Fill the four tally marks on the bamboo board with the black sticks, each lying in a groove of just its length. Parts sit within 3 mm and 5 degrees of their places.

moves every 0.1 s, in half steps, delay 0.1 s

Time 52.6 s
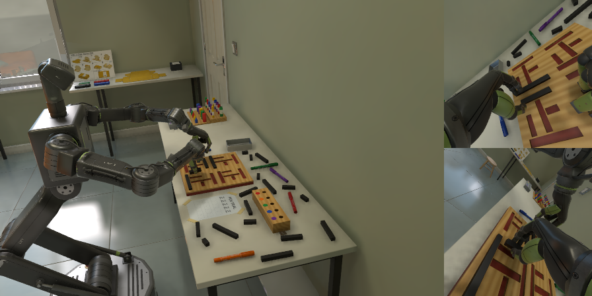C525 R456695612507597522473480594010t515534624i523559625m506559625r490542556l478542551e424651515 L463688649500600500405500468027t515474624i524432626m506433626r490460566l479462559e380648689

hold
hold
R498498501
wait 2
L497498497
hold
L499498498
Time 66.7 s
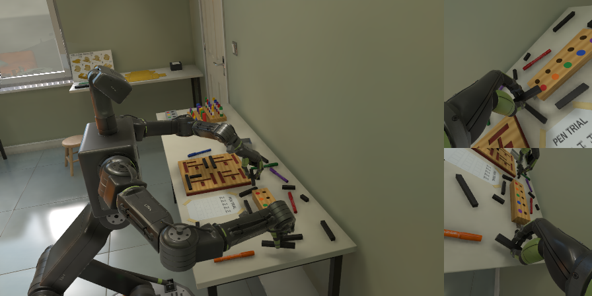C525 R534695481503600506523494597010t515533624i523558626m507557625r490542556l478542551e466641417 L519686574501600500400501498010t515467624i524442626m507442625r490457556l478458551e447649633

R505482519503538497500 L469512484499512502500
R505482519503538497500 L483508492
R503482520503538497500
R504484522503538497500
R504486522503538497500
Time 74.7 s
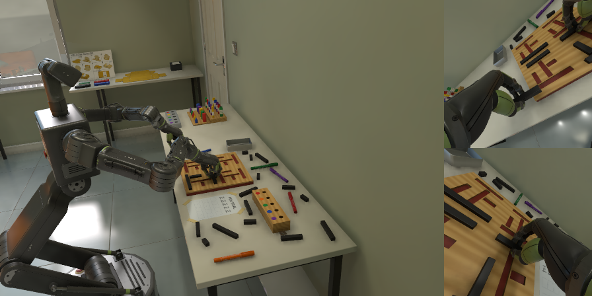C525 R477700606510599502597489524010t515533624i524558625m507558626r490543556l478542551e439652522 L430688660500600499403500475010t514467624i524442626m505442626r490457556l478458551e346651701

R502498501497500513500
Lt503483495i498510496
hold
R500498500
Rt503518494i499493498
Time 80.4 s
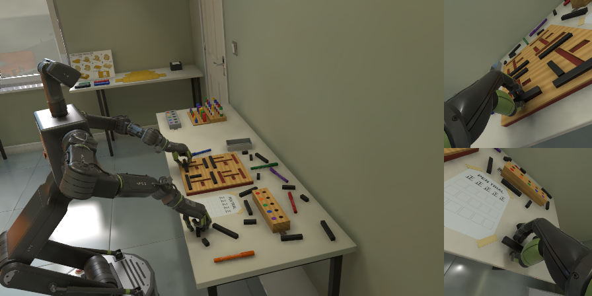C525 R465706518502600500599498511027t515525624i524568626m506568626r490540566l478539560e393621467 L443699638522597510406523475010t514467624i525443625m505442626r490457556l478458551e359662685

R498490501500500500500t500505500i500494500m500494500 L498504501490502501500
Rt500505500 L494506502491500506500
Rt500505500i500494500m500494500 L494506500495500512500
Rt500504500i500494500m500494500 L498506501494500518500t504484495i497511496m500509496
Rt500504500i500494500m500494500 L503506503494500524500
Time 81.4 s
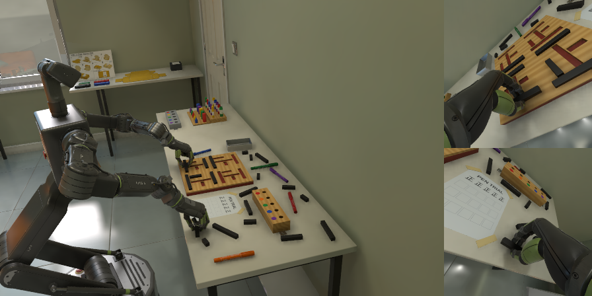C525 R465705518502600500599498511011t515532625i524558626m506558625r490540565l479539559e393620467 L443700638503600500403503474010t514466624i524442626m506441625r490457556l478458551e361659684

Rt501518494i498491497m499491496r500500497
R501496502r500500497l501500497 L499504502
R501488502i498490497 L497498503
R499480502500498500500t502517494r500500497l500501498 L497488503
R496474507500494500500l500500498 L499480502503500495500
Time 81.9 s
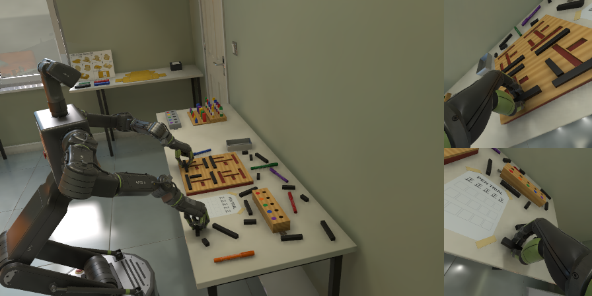C525 R465703518502600500599498511010t515533624i523558626m506558625r490540561l479539555e392620467 L442700638502600500403502474010t515467625i524442626m506442625r490457556l478458551e362658685

R495470514500488500500 L498476501507500488500
R492464523500478500500r500501497l500501498 L494482500510500483500
R490460532500470500500e489494497 L494486500511500480500
R488460540500466500500 L497488503508500483500
R488462547500466500500 L497488505506500490500
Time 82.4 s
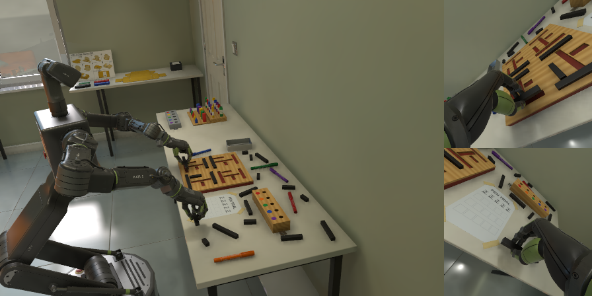C525 R463695524501600500596499529010t515533624i524558626m506558625r490541557l479541552e390618466 L442695638515598508405517475010t515467625i524442626m506442625r490457556l478458551e361658686

R487468551501464502500r500501499l500501499 L499492502503500495500
R487474553501464502500
R486482556500464500500
R484488558500464500500r499501499
R484492558500464500500
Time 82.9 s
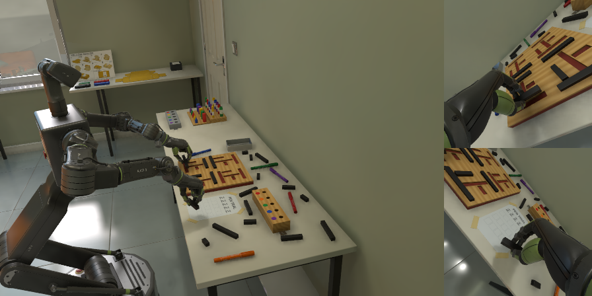C525 R460688538500600500581500559010t515533624i524558626m506558625r490542556l478542551e393618467 L443694638519598510405521475010t515467625i524442626m506442625r490457556l478458551e360658686

R484496558500466500500
R485496552500470500500
R487496545500476500500
R490498534500482500500
R490498525500490500500
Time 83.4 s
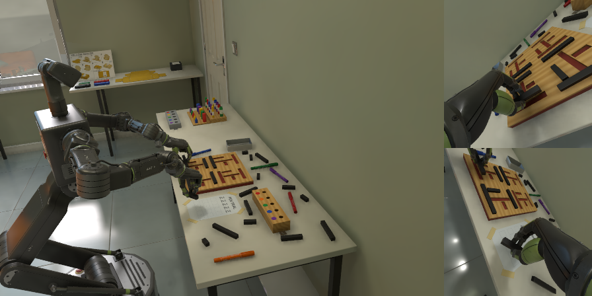C525 R457688552500600500561500579010t515533624i524558626m506558625r490543556l478542551e401623470 L443694638519598510405520475010t515467625i524442626m506442625r490457556l478458551e360658686

R493496514500496500500
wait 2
R498498501
hold
L497504503505502495500t502483494i498510496m500507497
L495508503508506492500
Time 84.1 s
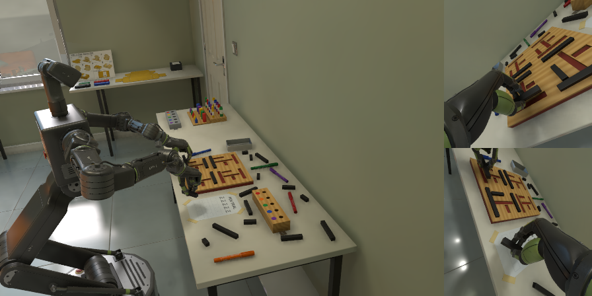C525 R456688554500600500559500581010t515533624i524558626m506558625r490543556l478542551e403625471 L443694638519598510405520475010t515467625i524442626m506442625r490457556l478458551e360658686

Rt501517494m500492497 L494512502507504494500
L496512501
L498512501
L498512501
L498508501
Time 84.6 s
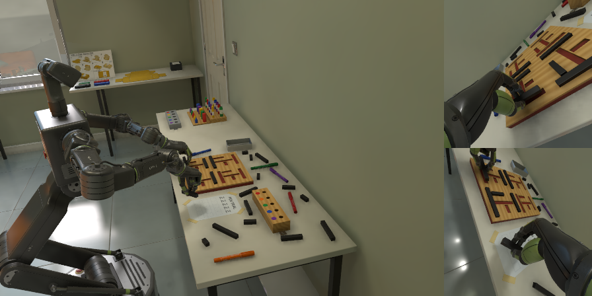C525 R456688554500600500559500581010t514533624i524558626m506558626r490543556l478542551e403625471 L442697639523596513406525478010t515467624i524442625m506442625r490457556l478458551e359660686

L499504498
L499500496
L498500494498500499500
L498500494
L498500494496502499500
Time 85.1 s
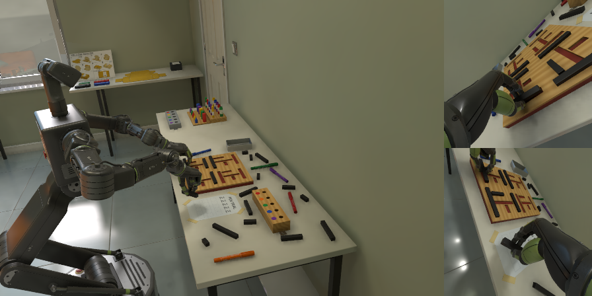C525 R456688554500600500559500581010t514533624i524558626m506558626r490543556l478542551e403625471 L443699638523596513406525478010t514467624i524442625m506442625r490457556l478458551e359662686

L498502499490500501500e495498505
L496504501486500502500
L496506501490500501500
L492506500495500503500
L492506500496500507500
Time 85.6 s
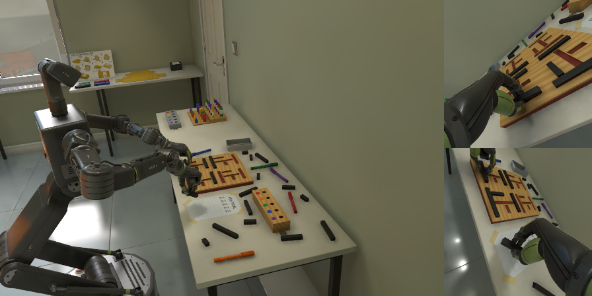C525 R456688554500600500559500581010t514533624i524558626m506558626r490543556l478542551e403624471 L443699638523597505406524476010t513466624i524442625m506441626r490457556l478458551e357662687

Rt503517494 L494506502497500511500t504485495m500510496
L499506504497500519500
L503506505495500526500
L503506505496500522500
L501506504495500514500
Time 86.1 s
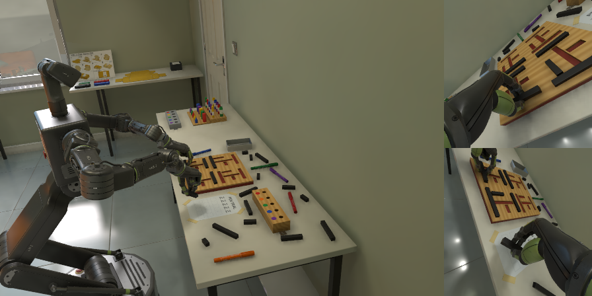C525 R456688554500600500559500581010t515533624i524558626m506558626r490543556l478542551e403624471 L442700638509600501403509476010t514466624i524442625m507440626r490457556l478458551e360659686

L499506502498500507500
hold
hold
L497496503
L497488503t504483495m499509496
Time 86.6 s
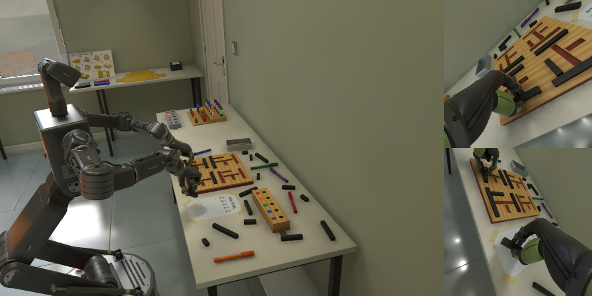C525 R456688554500600500559500581010t515533624i524558626m506558626r490543556l478542551e403625471 L443700638503600500403503476010t514466624i524442625m507441626r490457556l478458551e361658685

L497480503503500495500
L496478501505500488500
L494482500508500483500
L494486500509500481500e492500508
L496488501508502483500e494498508
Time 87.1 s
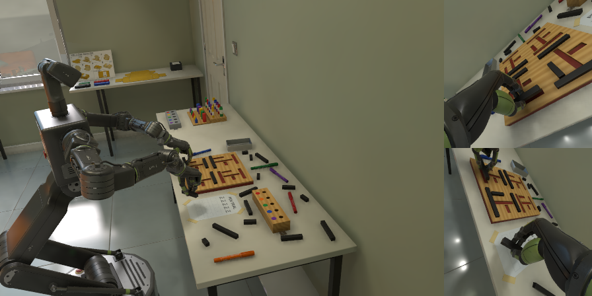C525 R456688554500600500559500581010t515533624i524558626m506558626r490543556l478542551e403625471 L442696638512599504404513476010t515467624i524442625m506442625r490457556l478458551e360658686

L499488502505502488500
L499490502502500493500
hold
Lt503482494i499509497
hold
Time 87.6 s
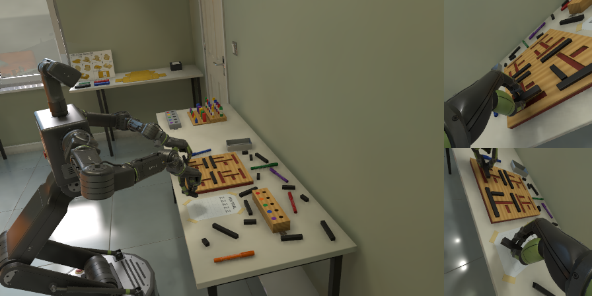C525 R456688554500600500559500581010t515533624i524558626m506558626r490543556l478542551e403625471 L443694638520598508405521478010t515467624i524442625m506442625r490457556l478458551e359657688

hold
L497502503505502497500
L495508503511504493500
L496512501
L498512501
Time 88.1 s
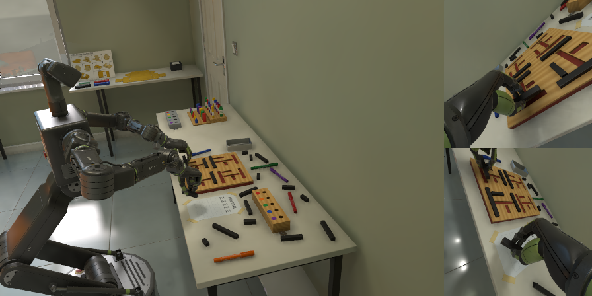C525 R456688554500600500559500581010t515533624i524558626m506558626r490543556l478542551e403625471 L442696639522597512405524480010t515467624i525442625m506442625r490457556l478458551e359658688

L498514501
L496514501
L498508501
L499502498
L498500494
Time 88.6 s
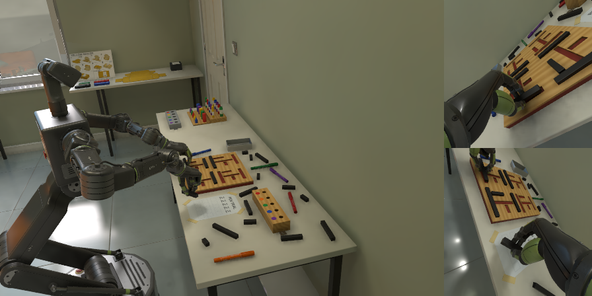C525 R456688554500600500559500581010t515533624i524558626m506558626r490543556l478542551e403625471 L442699639523597512405525480010t515467624i525442625m506442625r490457556l478458551e358660687

L498500494
L498500494498500499500
L499502496494500500500
L498504499489500499500
L496506501485500500500
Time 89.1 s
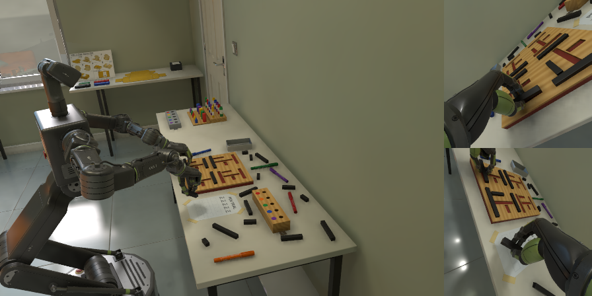C525 R456688554500600500559500581010t515533624i524558626m506558626r490543556l478542551e403625471 L443699638523597509405524479010t515467624i525442625m506442625r490457556l478458551e358661687

L494506500488500503500
L494506500
L492506500498500507500
L492506500497500513500
L499508502495500520500e515482496
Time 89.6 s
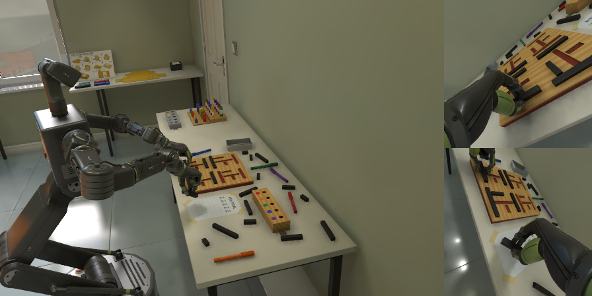C525 R456688554500600500559500581010t515533624i524558626m506558626r490543556l478542551e403625471 L442700638520598502404520478010t515465624i525441626m507441626r490457556l478458551e356661688

L503508505494500524500
L503506505496500522500
L503506503498500515500
Rt502516495i498490496m499491496 L501504502498500507500t502485495
hold
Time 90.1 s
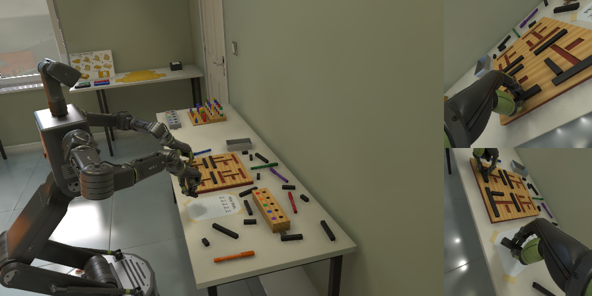C525 R456688554500600500559500581010t515533624i524558626m506558626r490543556l478542551e403625471 L442700638503600498403503478010t516466624i525441626m507441626r490457556l478458551e361657686

hold
L497504503
L495504505
hold
R499498504 L497504505t501488496i498508497m499507497
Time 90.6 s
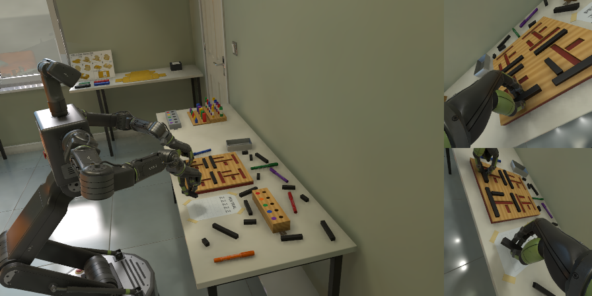C525 R456688554500600500559500581010t515533624i523557626m505557626r490543556l478542551e403625471 L442700638503600498403502478010t516466624i525441626m507441625r490457556l478458551e361657687

R497498521500498500500 Lt500496499i499503499m500502499
R497498542501494498500 Lt500501500i500499500m500499500
R495498568503484495500 Lt500503500i500497500m500496500
R495498588503474495500 L498502501t500505500i500495500m500495500
R496498602505470495500 L498492501
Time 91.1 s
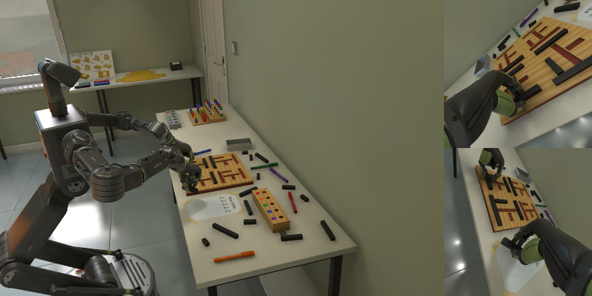C525 R456688565502600501551498586010t515533624i523557626m505557626r490543556l478542551e409629475 L442700638503600498403502477014t516467624i525439626m506439625r490457556l478458551e360657687

R496498609506468492500e567544563 L497478505t499507500i500493500m500493500r500501501l500501501
R494498609506468492500 L494464516502496499500t499505500r500501502l500500503
R494496607507468494500 L490458532500488500500t499503500i499497500r500502506l500501503
R494498607507468494500 L486454557500478500500m500499500r500501504l501502506
R494498609509468494500 L483456583501470502500r500502506
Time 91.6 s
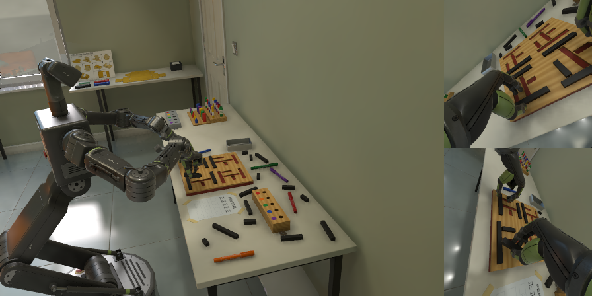C525 R455688595506600508523491597010t515533624i523557626m505557626r490543556l478542551e427641493 L441693643503600498404502472028t515475624i524432626m506432625r490458560l478459554e360654688

R495500611509468494500 L479470599501464502500r500501505l500500503e470478535
R494504609507468496500 L477484606501464502500l500500502e466484534
R495508607507468496500 L475492608501464502500e463490531
R497510604509468495500 L475498608501464502500r500500501e460494529
R496514592510470497500 L475500608502464501500l501500501e465494524
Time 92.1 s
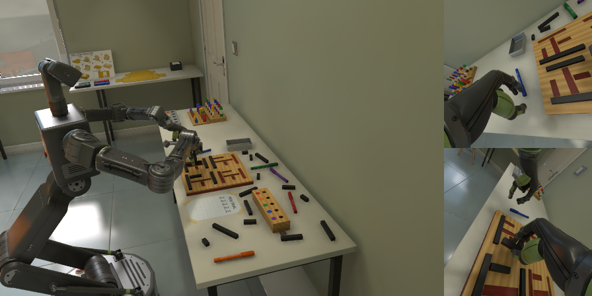C525 R454689625506599516492484598010t515533624i523557626m505557626r490543556l478542551e438650518 L436688671502600499419501442028t515475624i524432626m506432625r490460565l478461559e351650697

R495516576508474498500 L476498610502464501500e466494521
R498514554505484497500 L475498608501464502500e472494518
R497514536503492497500 L477500606501466502500e475494515
R498508517 L480496594501470502500e480494511
L482496581500474500500e488496507
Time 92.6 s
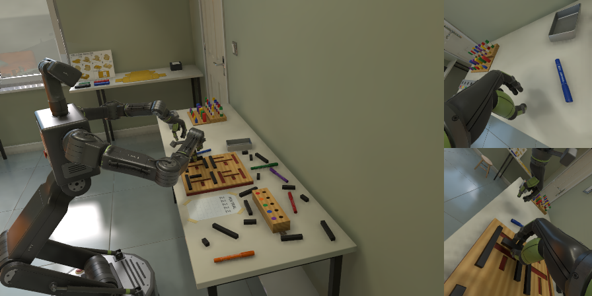C525 R454694642504598522475480595010t515533624i523557626m505557626r490543556l478542551e440655536 L429688701500600500442500419028t515475624i524432626m506432625r490460566l479461560e342648703

L485498560500482500500e489494507
L490498540502492499500
L495498520
hold
Rt501517494m500492496 L499498498500500500500
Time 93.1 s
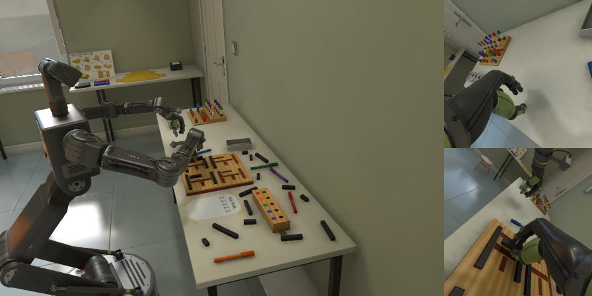C525 R454694642505598522475480595010t515533624i523557626m505557626r490543556l478542551e440656537 L427688713500600500451500413028t515475624i524432626m506432625r490460566l479461560e339647705

hold
hold
hold
R497498497 L499496496
hold
R499498496
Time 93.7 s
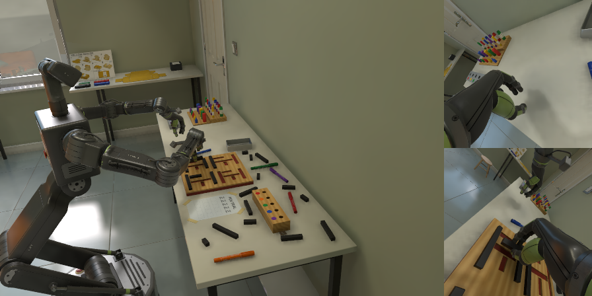C525 R454694642505598522475480595010t514532624i523557625m506557626r490543556l478542551e440656537 L427688713500600500451500413028t515475624i524432626m506432625r490460566l479461560e339647705

L499498498
hold
hold
R497510495502500501500
R498520492505500503500
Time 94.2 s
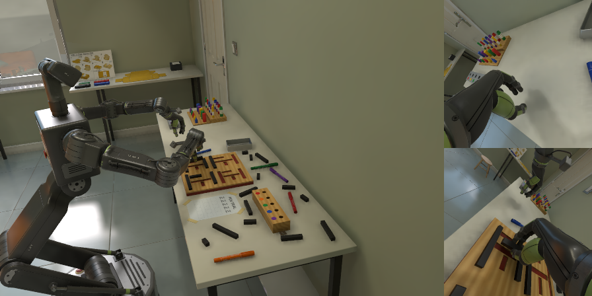C525 R454694641504597522475480595010t514532624i523557625m506557626r490543556l478542551e439656536 L427688712500600500451500413028t515475624i524432626m506432625r490460566l479461560e339647705

R498520494
R499514496
R498508499
R496504499499500502500
R494502500
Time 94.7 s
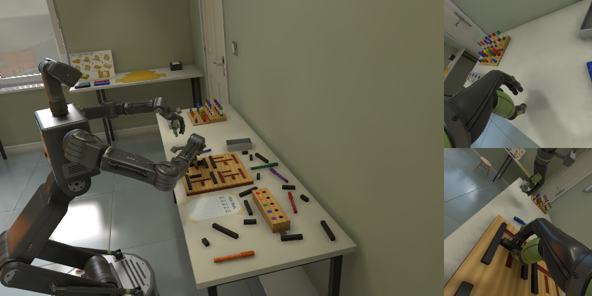C525 R454699641503597524476478594010t514532624i523557625m506557626r490543556l478542551e438659535 L427688712500600500451500413028t515475624i524432626m506432625r490460566l479461560e339647705

R493500498499500504500
R498500499496500509500
R499502498493500514500e504492515
R499502496490500509500
R498502494488500501500
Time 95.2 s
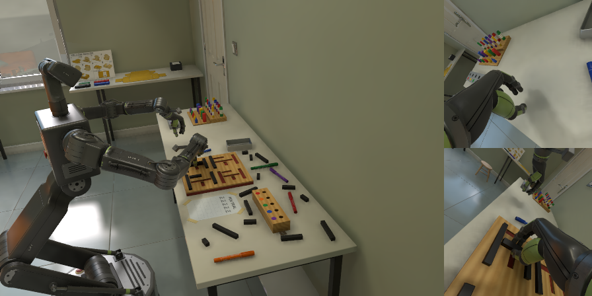C525 R453700640495598520478479595010t514533624i523557625m506557625r490543556l478542551e439658537 L427688712500600500451500413028t515475624i524432626m506432625r490460566l479461560e339647705

R498502501481500497500 L498496499
R497502505476500494500
R497500505478500494500
R497498503486500495500
R496498501493500498500
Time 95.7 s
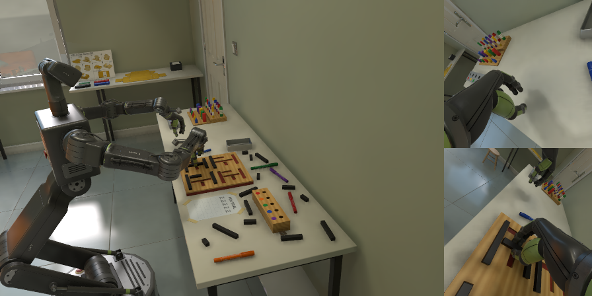C525 R453701641499600503477497597010t514533624i523557625m506558626r490543556l478542551e440653544 L427688713500600500451500413028t515475624i524432626m506432625r490460566l479461560e339647705

hold
R498498499
hold
Rt502512496i499493497m500494497
Rt501504499i500498499m500498499 L499498502502500499500
R500498500t500499500i500501500m500501500 L499498504504500499500
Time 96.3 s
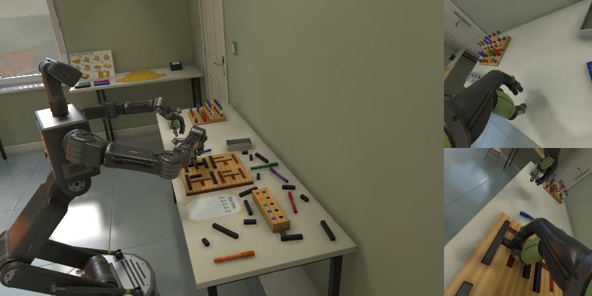C525 R453701641500600501478499597010t514533624i523557625m506558625r490543556l478542551e441652545 L427688712500600500451500413028t515475624i524432626m506432625r490460566l479461560e339647705

Rt500497500i500503500m500503500
R498494499t500496500i500505500m500505500
R498486499
R501476498t500495500i500507500m500507500r500499502l500499501
R506472490500506500500t501498500i500506500r500499504l500499504 L499496498
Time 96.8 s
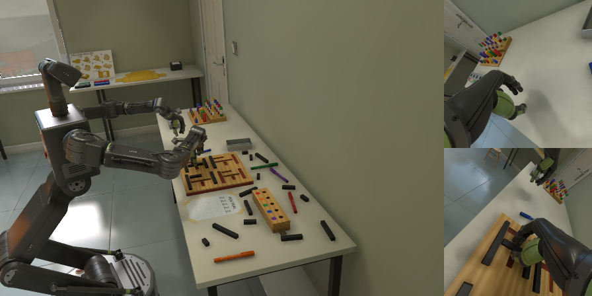C525 R453700641500600501477499597019t514528624i523562625m506562625r490543556l478542551e441652545 L427688713500600501451501413028t515475624i524432626m506432625r490460566l479461560e339647705

R510472483500514500500l500499503
R516472475500522500500r500499506l501499505
R522472467500530500500
R528474457500536500500r500499505l500500503
R531478452500536500500r500500502l500500502
